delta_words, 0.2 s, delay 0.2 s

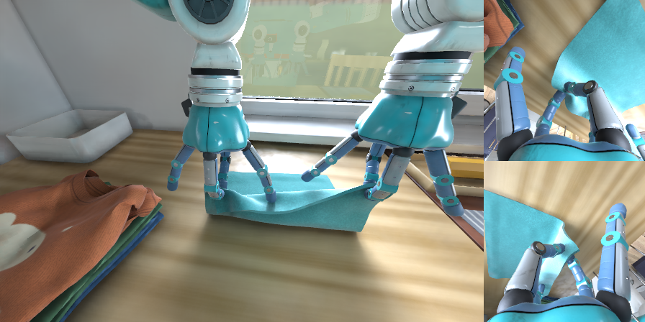R 176 171 169, -1 99 -15, -41 -14 -90, 0, tips 0 -7 120, 83 0 119, 0 4 119, -83 0 119. L -32 185 187, -2 99 -15, 15 15 98, 1, tips 0 8 121, 75 0 122, 0 -6 120, -75 0 122. Base. Head 0 35. Camera 270, 0 58 82, 100 0 0

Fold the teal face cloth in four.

R right 1 up 3 away 28 cw 1t500513492i502500498m500482487r499500500 L up 2 away 22 ccw 6 tipleft 1 close 1t500488492i500500500m500516490r500500500 E500501
